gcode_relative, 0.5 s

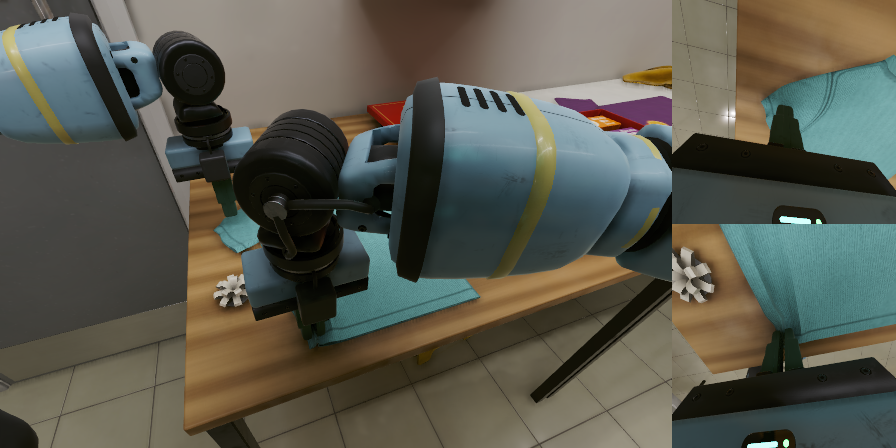R 402 109 23, 1 0 -100, 58 -81 0, 5. L 551 307 40, 0 -1 -100, 59 -81 0, 0. Base. Head 17 41. Camera 227 25 349, 72 22 -66, 30 -95 0

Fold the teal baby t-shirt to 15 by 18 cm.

T1 G91 G1 X0.0 Y0.0 Z0.0 A0.0 B0.0 C0.0 S6.1
T2 G91 G1 X1.1 Y-1.1 Z-10.0 A0.0 B0.0 C0.0 S36.0
